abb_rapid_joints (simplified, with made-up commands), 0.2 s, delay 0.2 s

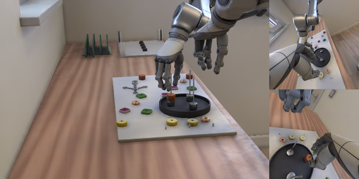R joints 91 57 -87 119 67 -48 48, 627 -46 97, 1 -1 -100, 71 70 0, 35, tips 14 25 134, 26 76 136, 7 76 135, -11 45 66. L joints 107 71 -90 128 107 -41 7, 534 91 189, 0 0 -100, -35 94 0, 34, tips 15 -26 134, 26 -75 135, 7 -76 135, -11 -43 71. Torso joints 623. Base. Camera 824 1085 473, -7 -94 -32, -100 8 -3
T_ROB_R: MoveAbsJ [90.9,56.6,-87.3,119.0,67.0,-47.6,48.5], v10, fine, tool0;
T_ROB_R: g_MoveTo 34.8;
T_ROB_R: Set_thumb [14.4,25.0,134.1];
T_ROB_R: Set_index [25.6,76.0,135.6];
T_ROB_R: Set_middle [7.1,76.0,135.2];
T_ROB_R: Set_ring [-10.6,45.0,65.9];
T_ROB_L: MoveAbsJ [107.4,71.4,-89.8,128.4,106.8,-41.3,7.3], v10, fine, tool0;
T_ROB_L: g_MoveTo 33.6;
T_ROB_L: Set_thumb [14.5,-25.9,133.7];
T_ROB_L: Set_index [25.9,-75.3,135.4];
T_ROB_L: Set_middle [7.1,-76.0,135.1];
T_ROB_L: Set_ring [-10.7,-43.5,71.0];
Set_torso [623.3];
Set_base [0.0,0.0,0.0];

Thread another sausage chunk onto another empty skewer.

T_ROB_R: MoveAbsJ [97.3,63.1,-85.0,118.1,81.8,-49.0,37.9], v300, fine, tool0;
T_ROB_R: g_MoveTo 34.4;
T_ROB_R: Set_thumb [14.4,25.3,134.2];
T_ROB_R: Set_index [25.5,75.7,135.5];
T_ROB_R: Set_middle [7.1,75.7,135.3];
T_ROB_R: Set_ring [-10.6,43.6,70.9];
T_ROB_L: MoveAbsJ [110.0,60.0,-94.2,128.7,91.5,-36.3,27.3], v300, fine, tool0;
T_ROB_L: g_MoveTo 33.9;
T_ROB_L: Set_thumb [14.7,-25.6,133.7];
T_ROB_L: Set_index [25.9,-75.5,135.4];
T_ROB_L: Set_middle [7.1,-76.2,135.1];
T_ROB_L: Set_ring [-10.7,-43.8,71.5];
Set_torso [625.2];
